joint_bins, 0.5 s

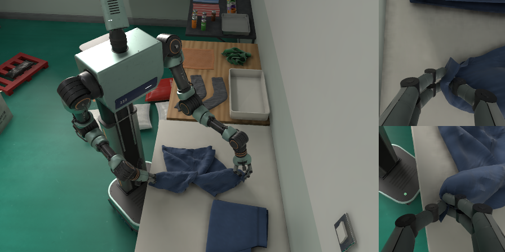R joints -26 -5 114 26 -88 -42, 278 -97 59, 3 51 -86, 77 53 34, 0, tips 0 -1 143, 12 9 146, -12 11 146. L joints 19 3 72 3 -72 44, 598 267 63, 33 1 -94, -67 -70 -24, 0, tips 0 13 145, 12 0 147, -12 1 146. Torso joints 832. Base. Camera 960 -511 1336, -47 47 -74, 70 71 1

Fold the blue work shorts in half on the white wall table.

130 127 114 127 138 123 0 128 128 128 128 128 128 128 128 128 129 128 111 129 142 133 0 128 129 128 128 128 128 128 127 128 128 128 128 128
